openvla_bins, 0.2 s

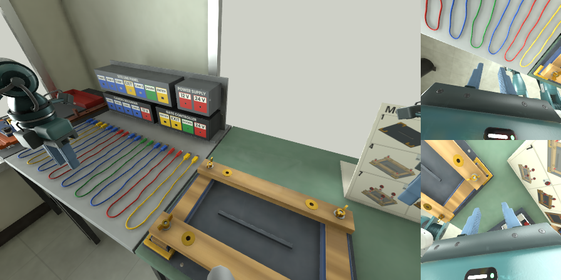R 401 101 344, 0 80 60, 85 -32 42, 47. L -361 54 440, 0 80 60, 95 18 -24, 34. Base. Camera 471, 0 -80 -60

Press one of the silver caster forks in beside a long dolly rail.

162 145 124 128 106 111 109 128 128 128 128 128 128 79 128 128 128
